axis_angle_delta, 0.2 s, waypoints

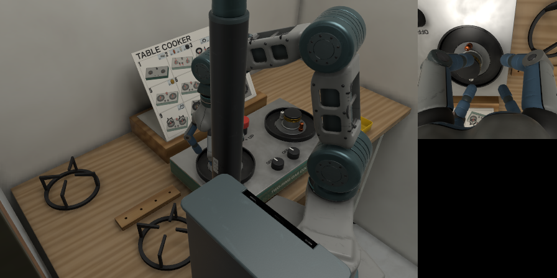R 116 397 172, 2 -1 -100, -69 73 -2, 70, tips 0 -45 157, 44 0 157, 0 45 157, -45 0 157. Base. Camera -377 -168 832, 49 59 -64, 76 -65 -2

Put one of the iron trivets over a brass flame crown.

position: -6.2 -0.5 0.4; rotation: -0.72 -0.39 -0.57 1.9; gripper: 7.1; thumb: 0.0 0.0 0.0; index: 0.0 0.0 0.0; middle: 0.0 0.0 0.0; ring: 0.0 0.0 0.0
